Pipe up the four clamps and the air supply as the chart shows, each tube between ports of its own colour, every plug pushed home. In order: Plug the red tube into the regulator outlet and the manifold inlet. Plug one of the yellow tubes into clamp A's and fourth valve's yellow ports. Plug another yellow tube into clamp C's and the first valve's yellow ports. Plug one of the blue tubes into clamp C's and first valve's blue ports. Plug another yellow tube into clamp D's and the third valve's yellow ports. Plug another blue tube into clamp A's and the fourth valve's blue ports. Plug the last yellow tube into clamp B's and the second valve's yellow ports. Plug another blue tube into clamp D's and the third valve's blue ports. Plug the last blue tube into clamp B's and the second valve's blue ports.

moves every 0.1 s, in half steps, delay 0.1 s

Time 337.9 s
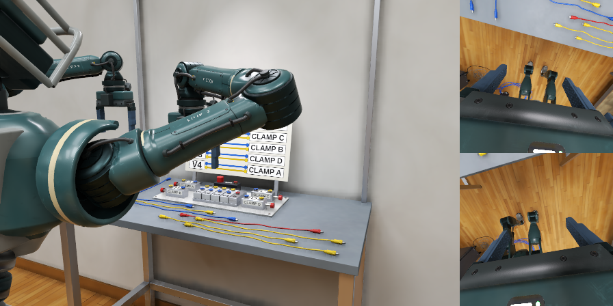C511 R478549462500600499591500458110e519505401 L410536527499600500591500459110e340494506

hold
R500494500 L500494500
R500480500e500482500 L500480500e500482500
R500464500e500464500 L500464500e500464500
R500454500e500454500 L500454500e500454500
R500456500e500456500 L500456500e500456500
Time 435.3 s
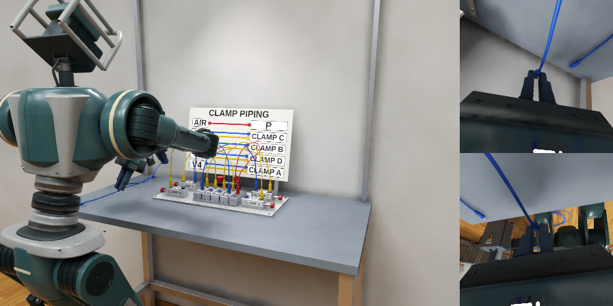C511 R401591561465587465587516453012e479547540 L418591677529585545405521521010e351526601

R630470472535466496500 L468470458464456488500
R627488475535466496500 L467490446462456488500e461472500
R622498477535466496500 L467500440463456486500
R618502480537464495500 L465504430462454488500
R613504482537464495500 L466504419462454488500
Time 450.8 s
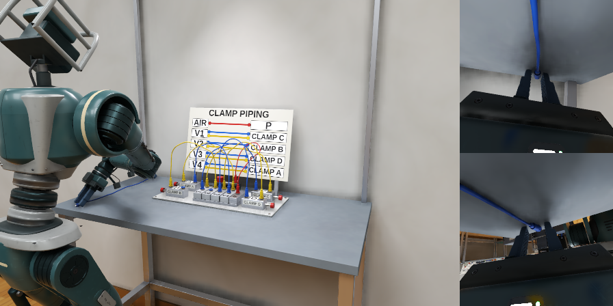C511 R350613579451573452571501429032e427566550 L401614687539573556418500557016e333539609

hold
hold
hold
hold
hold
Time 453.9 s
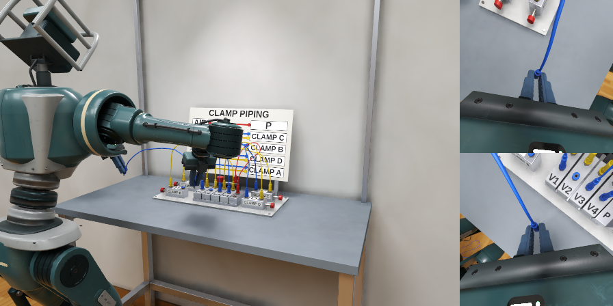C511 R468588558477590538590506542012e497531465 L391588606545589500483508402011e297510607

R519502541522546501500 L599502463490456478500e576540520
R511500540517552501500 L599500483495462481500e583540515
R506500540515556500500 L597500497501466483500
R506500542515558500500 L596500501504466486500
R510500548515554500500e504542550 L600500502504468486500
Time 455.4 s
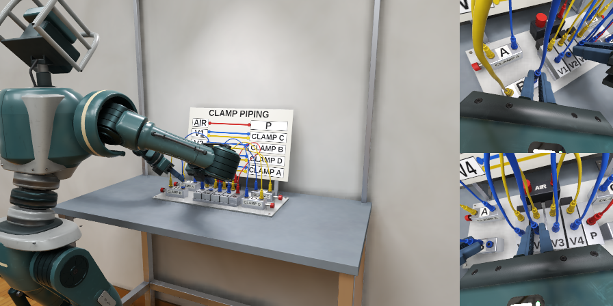C511 R480595591526569568593500464012e495551485 L451594601566568532543500410010e346535606

hold
hold
hold
hold
R501506503505500504500 L500506500498500499500
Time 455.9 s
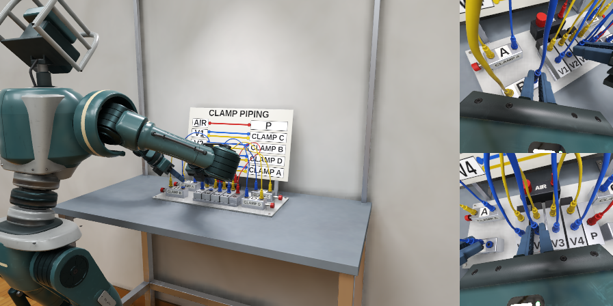C511 R480595591526569568593500464012e495551485 L451594601566568532543500410010e346535606

R502512505507500510500 L498510499496500500500
R501516503505500509500 L498514499
R500514500 L500512500
R500516500 L500516500
R500516500 L500516500
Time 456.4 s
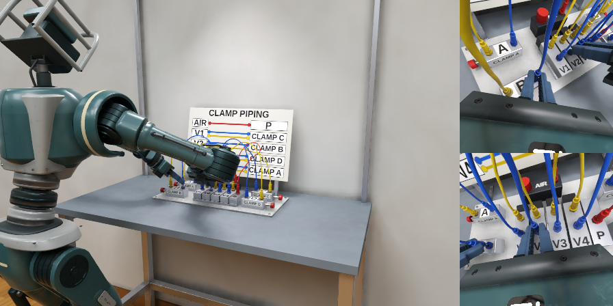C511 R480598591523568570593506464012e495552483 L451597601566569530543499410010e346536606

R500518500 L500518500
R500522500 L502522501
R500526500 L502526501
R500528500 L502528501
R500528500 L502528501
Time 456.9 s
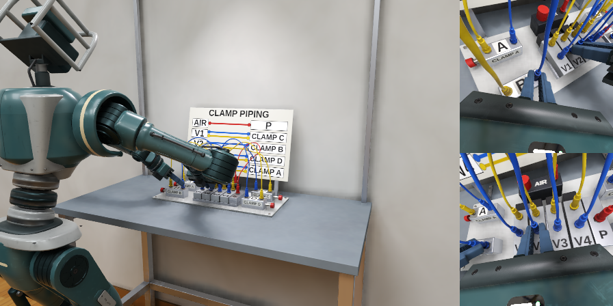C511 R480600591523566571593506464012e494554483 L451599601567567531543499410010e346539605

R500524500 L502518501
R500510500 L502508501
R500502500 L502500501
R500500500 L502498501
hold
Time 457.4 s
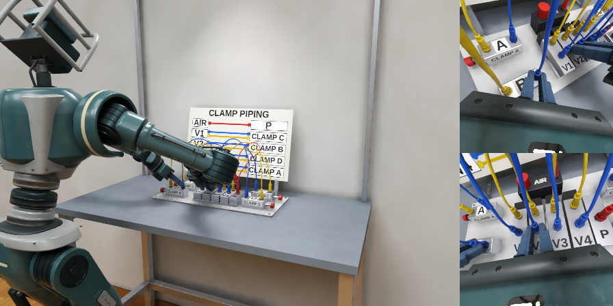C511 R480601591523567570593506464012e494554483 L451600601566569530543499410010e346539605

hold
R500500500502500495500
R499500502507500490510
R499500502506500492507
L500498500
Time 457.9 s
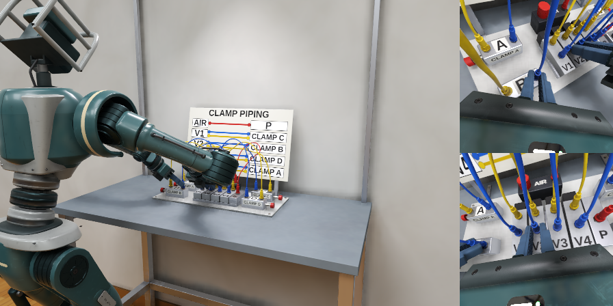C511 R480601591526564572593503464019e494555483 L451600601566569530543499410010e346539605

R500500500
hold
R500496500
R500492500500500500481
hold
R500496500
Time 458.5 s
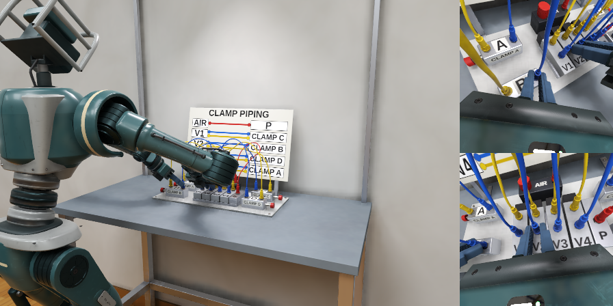C511 R480600591526564572593502464013e494555483 L451600601566569530543499410010e346539605

hold
hold
R499502502502500501500
R499506502
R499512502
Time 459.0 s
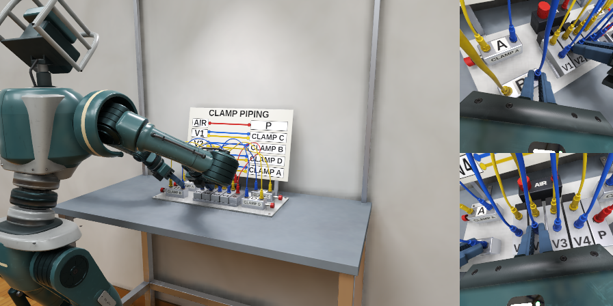C511 R480600591526564572593503464010e494555483 L451600601566569530543499410010e346539605

R499516502
R499518502
R499514502
R499506502
R499498502
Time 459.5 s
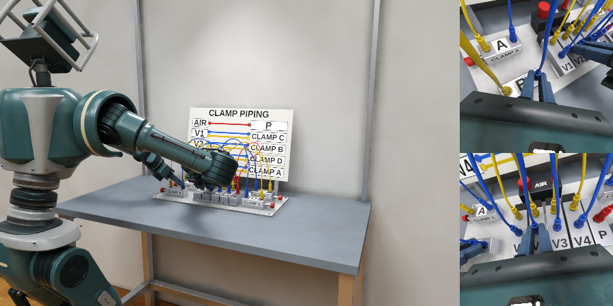C511 R480600591526563573593503464010e494555482 L451600601566569530543499410010e346539605

R499496502
hold
hold
R499496502503500499510 L500498500501500498510
R499496502503500499509 L500498500501500498509
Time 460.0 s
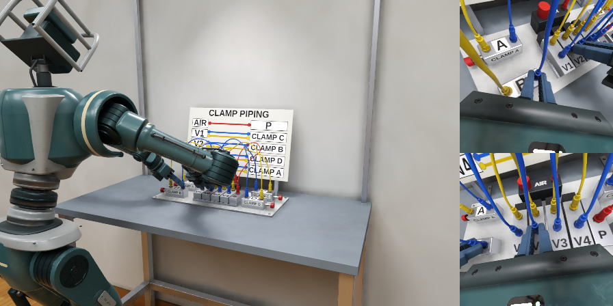C511 R480600591526565572593503464011e494555483 L451600601566569530543499410010e346539605

R500500500500500500500
hold
R500500496 L496502498
R495498487 L489498495
R490492474e506482481 L474492489e483488508
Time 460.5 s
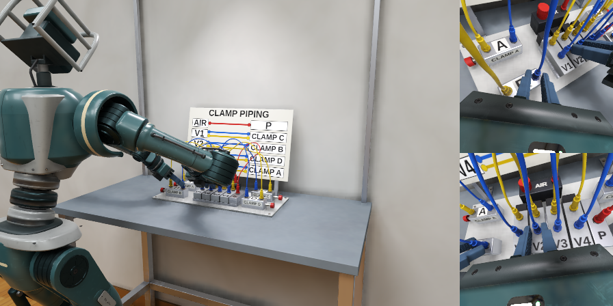C511 R480599591526564572593503464019e494555483 L450600601566568530543499410019e346539605

R485480459 L458482481
R483470449 L451472468503498499500
R482462446 L451466452505492493500
R484466456 L462470433509484489500
R490476469 L477480418514476482500e533546480
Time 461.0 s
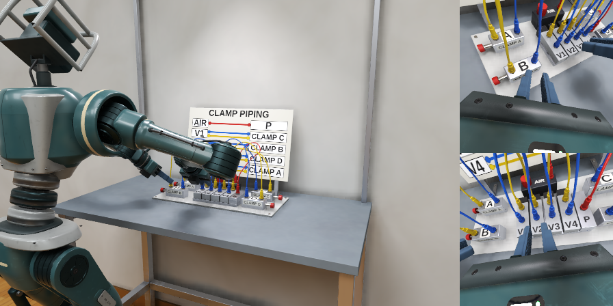C511 R476592579526564572593503464019e496548474 L439593592567566535546500411019e339538608

R493486482 L491490406517472477500e565562461
R496494489 L498498405518470473500e581570444
R498498495 L499500417518472475500
R500500496 L501500439515476480500
L501500463510484487500
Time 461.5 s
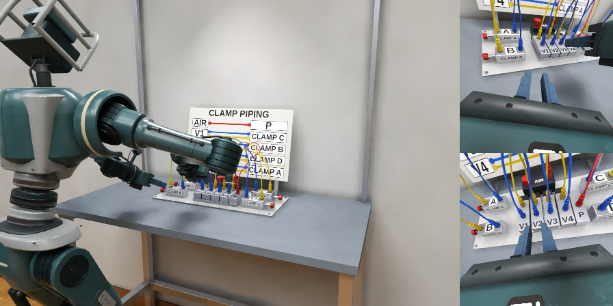C511 R474590575526564572593503464019e496544471 L437591570567544560567500425019e354553597

L499500482505492493500
hold
hold
hold
hold
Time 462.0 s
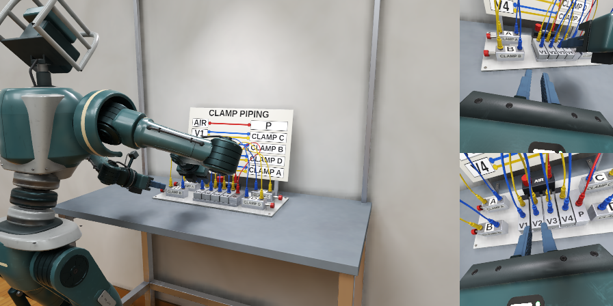C511 R474590575526564572593503464019e496544471 L437591566565539565571499429019e359558591

hold
hold
hold
hold
hold
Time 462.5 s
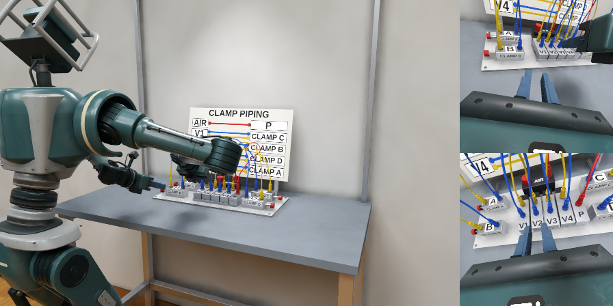C511 R474590575526564572593503464019e496544470 L437591566565539565571500429019e359557591

done
